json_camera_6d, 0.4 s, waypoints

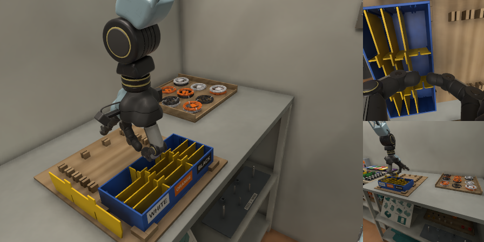R -97 75 640, -2 84 54, -70 -40 60, 9, tips 0 -18 158, 30 125 157, 0 15 160, -30 125 157. Base. Camera 1339, -5 -87 -49
{"arm": {"position": [-0.097, 0.075, 0.640], "rotation": [-0.715, 0.367, -0.595, -0.699, -0.396, 0.596], "gripper": 0.009, "thumb": [0.000, -0.018, 0.158], "index": [0.030, 0.125, 0.157], "middle": [0.000, 0.015, 0.160], "ring": [-0.030, 0.125, 0.157]}, "base": [0.000, 0.000, 0.000]}

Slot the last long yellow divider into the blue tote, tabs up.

{"arm": {"position": [-0.148, 0.085, 0.628], "rotation": [-0.952, 0.175, -0.252, -0.307, -0.501, 0.809], "gripper": 0.010, "thumb": [0.000, -0.017, 0.158], "index": [0.030, 0.125, 0.157], "middle": [0.000, 0.015, 0.160], "ring": [-0.030, 0.124, 0.158]}, "base": [0.000, 0.000, 0.000]}
